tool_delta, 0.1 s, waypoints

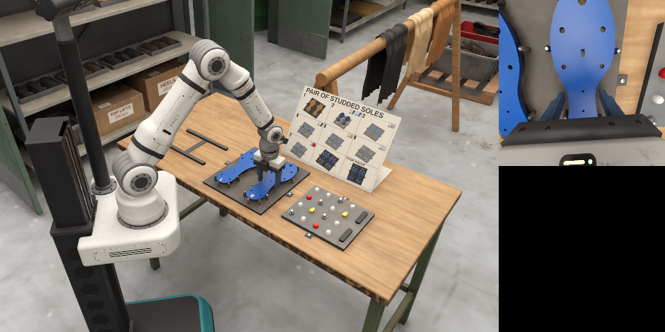R 74 999 1254, 1 100 0, 81 0 -58, 66. Base. Camera 1022, 0 59 80, 100 0 0

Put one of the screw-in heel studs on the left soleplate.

R500500485500500500462 B500500500
